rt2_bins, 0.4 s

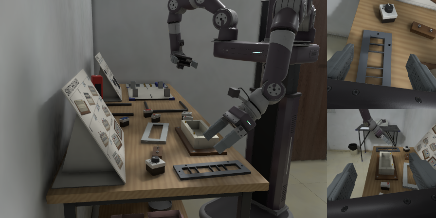R 255 -259 262, 50 86 -7, 86 -47 21, 94. L 628 265 94, 65 -38 -65, -49 -87 1, 94. Base. Camera 1261 798 398, -61 -75 -25, -78 63 2

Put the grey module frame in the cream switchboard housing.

0 128 128 128 128 128 128 0 132 130 120 126 128 135 0 128 128 128
